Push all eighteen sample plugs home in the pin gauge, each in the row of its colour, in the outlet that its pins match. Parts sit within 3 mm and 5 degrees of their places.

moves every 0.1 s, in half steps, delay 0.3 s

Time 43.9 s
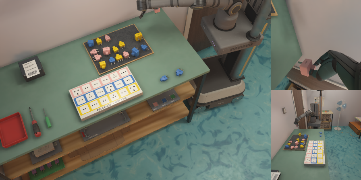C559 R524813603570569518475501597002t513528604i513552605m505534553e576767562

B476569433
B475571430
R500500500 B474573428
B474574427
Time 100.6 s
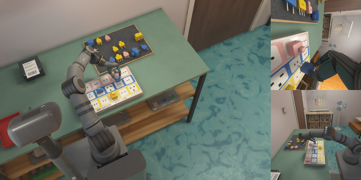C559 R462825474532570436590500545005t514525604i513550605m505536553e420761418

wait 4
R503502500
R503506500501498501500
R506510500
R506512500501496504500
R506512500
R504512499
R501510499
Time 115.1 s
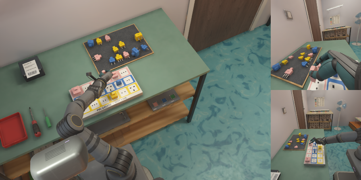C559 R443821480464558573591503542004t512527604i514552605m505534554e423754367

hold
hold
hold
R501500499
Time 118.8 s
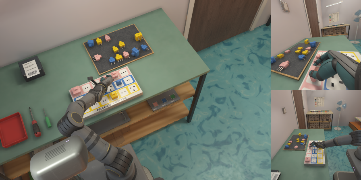C559 R442833480465560572591505541005t512527604i514553605m505534554e422759372

R489466512499496499500t501492500i500506500m500500501
R475458528497492497500t501488500i499512500m500501504
R448462558495484494500i499509500m501501505
R425472584493478493500i499506500m501501505
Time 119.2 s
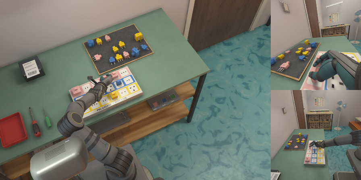C559 R442830480464560572591505541010t512522604i514557605m505534554e422758371

R407484603492474491500m500501504
R403492610491472490500m500502503
R404496606493472490500
R412498596493474490500
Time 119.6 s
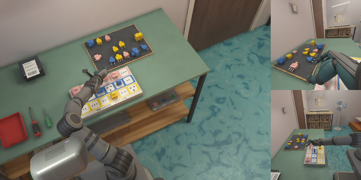C559 R432825491460563566587503550025t512513604i513566605m505535560e420764375

R424498583495476491500m500500501
R436500569495480494500
R455500552496486496500
R470500535499490499500
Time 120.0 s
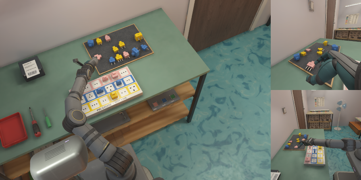C559 R417824507455569557579501562027t512512604i513566605m505537562e423778386

R485500519
hold
hold
hold
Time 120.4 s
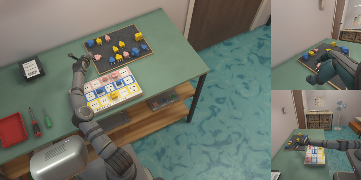C559 R411825513453571553574500567026t512512604i513566605m505536562e428784392

hold
B502498500
B507490500
B515479500
B523468500
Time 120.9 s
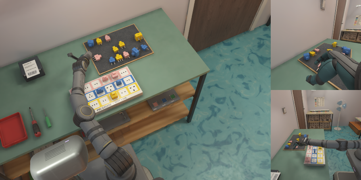C559 R410825514452570552574500567026t512512604i513566605m505536562e429785394

B529459500
B534451500
B538446500
B540444500
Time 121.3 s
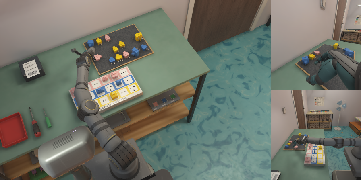C559 R415824524452570553574500567026t512512604i513566605m505536562e433785401

B540445500
B537448500
B533453500
B527461501
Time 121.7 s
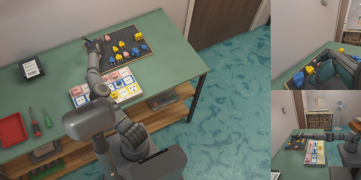C559 R430825550452570552574500567026t512512604i513566605m505536562e448785429

B521471501
B512483500
hold
hold
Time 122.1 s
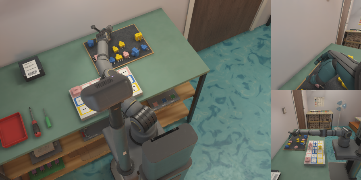C559 R438825566452570552574500567026t512512604i513566605m505536562e456785443

hold
hold
hold
hold
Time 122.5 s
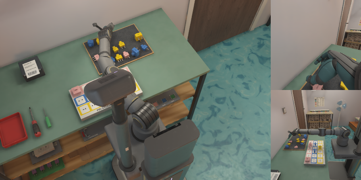C559 R440824568452570552574500567026t512512604i513566605m505536562e459785448

R502512496
R505526490500502500500
R508544485500504500500
R509556481
R511562479500504500500
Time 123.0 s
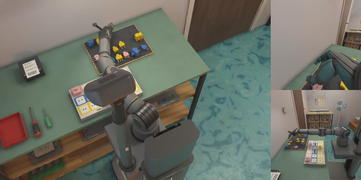C559 R440825568452570552574500567026t512512604i513566605m505536562e459785448

R509562481500504500500
R506556486
R503552494
R501542499
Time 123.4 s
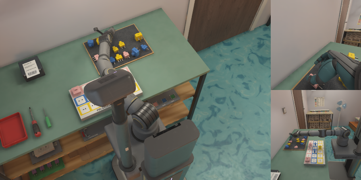C559 R441834565453570553575500566026t512512604i513566605m505536562e455787445

R501530501
hold
hold
hold
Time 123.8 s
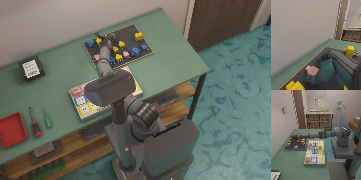C559 R442842564454570554576500565026t512512604i513566605m505536562e455791445

R501500499
hold
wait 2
R501500501t500505500i500495500
R501502501
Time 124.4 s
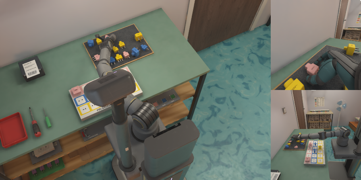C559 R442844564454570554576500565026t512512604i513566605m505536562e455792445

Rt500505500i500495500
Rt500504500i500495500
Rt500504500i500495500
Rt500504500i500495500
Ri500497499
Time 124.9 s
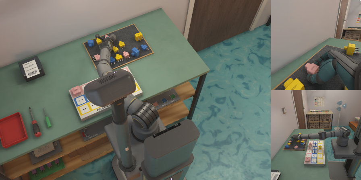C559 R442844564454570554576500565020t512517604i513562605m505536562e455792445

R500498500t501507498i501492498m500500498
R501488499t501512497i502488497m500500497
R501472499i502489497
R503448500t501512497i502488497m500500497
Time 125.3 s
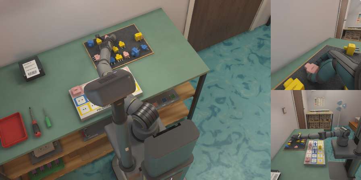C559 R442844564454570554576500565017t513518605i512559605m505536562e455792445

R507428502500500503500i501488497m500500497
R525424504505502506500
R549434504511504512500t501511498m500500497
R585458504520508517500
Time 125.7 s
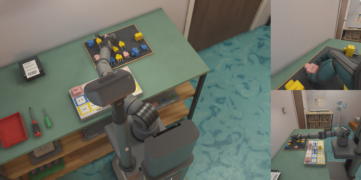C559 R442839564454570554576500565015t513520604i513558605m505536559e454788445

R614480504529516520500
R643494500535526517500m500500498
R659500494536538513500
R666502487532546509500e519488509
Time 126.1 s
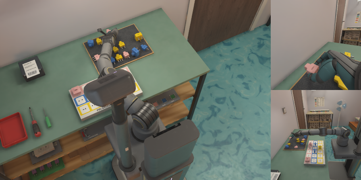C559 R450829565451563560578501563016t513519604i513558605m505537555e458776445

R665502480525554504500m500501499e494516503
R656500475517556501500e482530498
R643498470507556499500
R629498467499554499500
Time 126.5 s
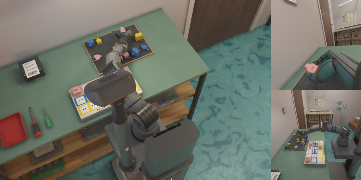C559 R472829565458548577587497549016t513519604i513558605m505537554e462771447

R619498462492552500500
R617498456484554501500
R616498449476554503500
R615498442467556508500
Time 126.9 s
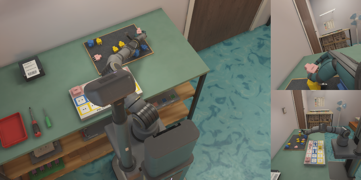C559 R499828560487543589598494517016t513519604i513558605m505538553e462773447

R608500437461554511500
R594508439460548515500
R572516448462538515500
R547524465473524511500
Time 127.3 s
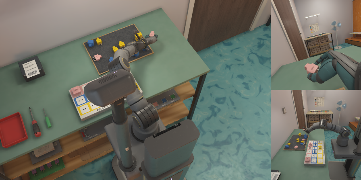C559 R518829552512554583599497488016t513519604i513558605m505538553e475764450

R526524481484514506500
R512520492
hold
hold
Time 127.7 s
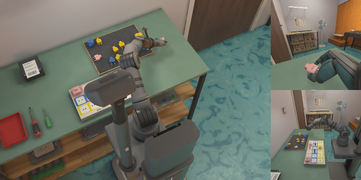C559 R530832543523570568595500468016t513519604i513558605m505538553e484761452

hold
hold
R500510500
R500522500
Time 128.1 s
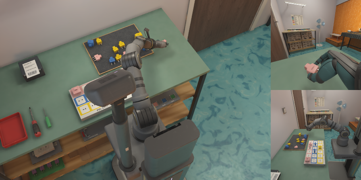C559 R531834543524571566594500466016t513519604i513558605m505538553e484762453

R500538500
R500546500
R500548500
R500546500
R500536500
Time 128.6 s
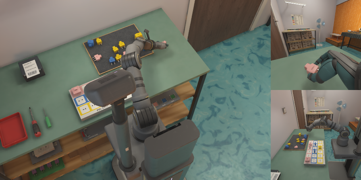C559 R531838543524571566594499466016t513519604i513558605m505538553e484763453

R500528500
hold
hold
hold
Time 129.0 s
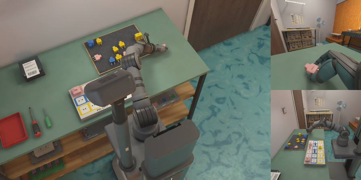C559 R531845543524571566594499466016t513519604i513558605m505538553e483768455

hold
Rt501506499i501494499
R500498500t500501500i500499500
R500496500t500499500i500501500
Rt500498500i500501500
R500496500t500498500i500502500
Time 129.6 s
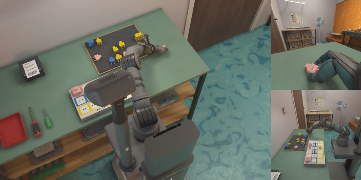C559 R531846543524571566594500466017t513519604i513559605m505538553e483769456

R500494500t500497500i500503500
R500490500t500495500i500505500m500499503
R500480500i500505500m500500505
R500460500m500500505e498476489
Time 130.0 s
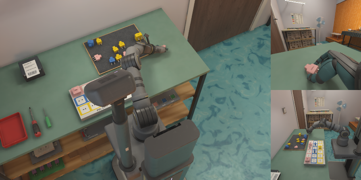C559 R531846543524571566594499466020t512517604i513561605m505538553e483769456

R497436500499498501500m500500505e499460482
R483426499496494501500m500500504
R459428499490486501500m500500503
R419446497482474501500m500500502
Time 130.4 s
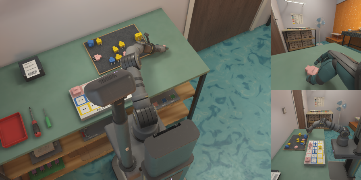C559 R531842543524571566594499466027t512512604i513566605m505537558e483766454

R381464500473462500500
R353480498466452501500
R340490499465446500500
R332494499465442500500
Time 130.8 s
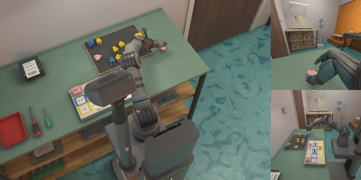C559 R525832542519574564596499473027t512512604i513566605m505537562e483759451

R329496499466440498500
R329496499466438498500e478500490
R332498499468438497500
R334498499470438497500
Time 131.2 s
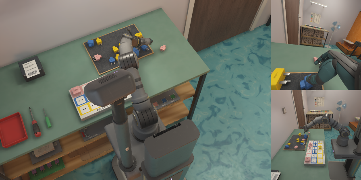C559 R497830542501586551600496505027t512512604i513566605m505537562e480754446

R349500500475442496500
R380500498482452498500
R416502500487466498500
R453502499
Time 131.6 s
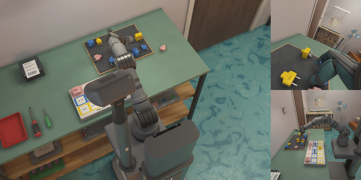C559 R473830541490593535594497535027t512512604i513566605m505537562e477755446

R479500500497492500500
hold
hold
hold
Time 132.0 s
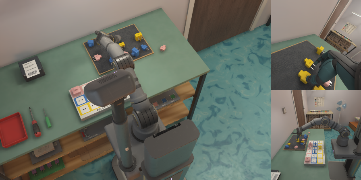C559 R456831541485596523583500555027t512512604i513566605m505537562e475759447

hold
hold
R503500500
R504500502
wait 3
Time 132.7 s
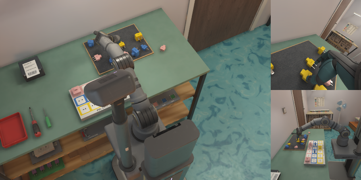C559 R455831541485596523583500556027t512512604i513566605m505537562e475759447

hold
R495512507t500505500i500495500
R491526511
R485542519t500505500i500495500
R483550523t500501500i500499500
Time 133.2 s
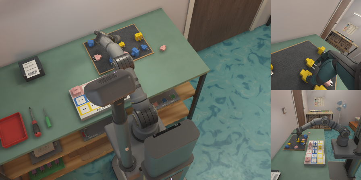C559 R455831541485596523583500556027t512512604i513566605m505537562e475759447

R486550521t501505499i501495499m500500499
R491546514t500501500i500498500m500500501
R495538507501498501500t500502500i500497500m500500501
R500528503t500506499i500494499m500500499
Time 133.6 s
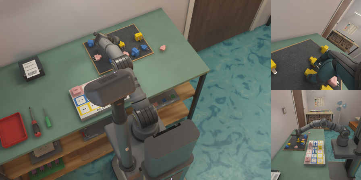C559 R453837544485596523583500555020t512517604i513561605m505537562e474764450

R501518501t500501500i500499500m499500500
R503508500500500500500t500499500i500502500m500500501
Rt500497501m500500501
R500500500
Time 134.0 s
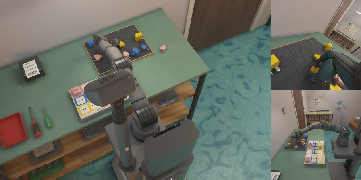C559 R452843545484596523583500556013t513521604i513556605m505537562e472770452

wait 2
Rt500506500i500497501
R501502499
Rt500506500i500496500
Rt500505500i500493500
